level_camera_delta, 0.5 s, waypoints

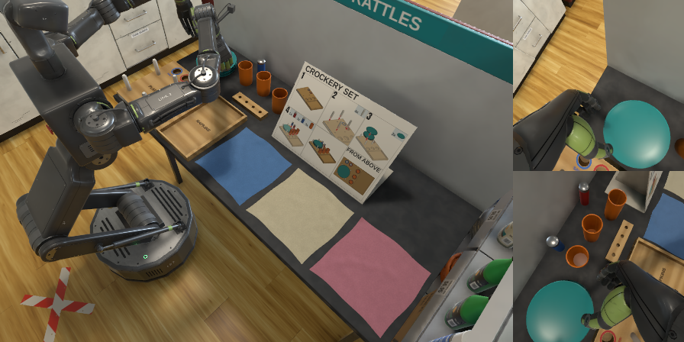R -144 814 1124, -21 79 58, 57 58 -59, 67, tips 18 4 125, 21 87 125, 4 84 125, -12 82 122, -28 87 109. L -255 814 1302, 34 79 -51, 16 -58 -80, 66, tips 13 -4 124, 21 -87 125, 4 -84 125, -12 -82 122, -25 -76 108. Base. Camera 1753, 0 82 57, 100 0 0

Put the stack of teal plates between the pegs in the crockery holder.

R510529535504520507501t500500500m500500500r500501501 L546523512492489498501t500500500i500500500m500500500r500501499l499497501 B500500500
